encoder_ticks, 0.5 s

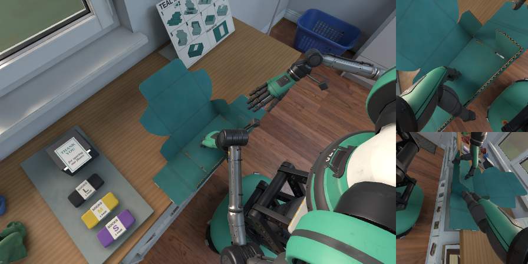R joints -29 57 17 126 82 -65 -50, 318 -275 851, 0 -1 -100, 43 90 -1, 29, tips 56 104 74, 26 143 97, 5 153 102, -17 145 97, -40 123 85. L joints 15 15 -41 117 9 -97 31, 357 24 814, -28 7 -96, -92 25 29, 96, tips 16 9 123, 21 -106 124, 4 -105 125, -13 -107 122, -28 -105 102. Torso joints 283. Base. Camera 248 317 1545, 27 -37 -89, -77 -64 3
1722,2693,2241,3483,2986,1312,1484,29,56,104,74,26,143,97,5,153,102,-17,145,97,-40,123,85,2218,2217,1577,3378,2148,949,2399,96,16,9,123,21,-106,124,4,-105,125,-13,-107,122,-28,-105,102,283,0,0,2048

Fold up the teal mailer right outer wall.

1492,2461,2307,3526,2968,1446,1327,29,55,104,74,26,143,97,5,153,102,-17,144,97,-40,122,86,2220,2211,1579,3348,2169,942,2390,96,15,8,124,21,-106,124,7,-108,127,-12,-107,122,-28,-105,102,283,0,0,2048
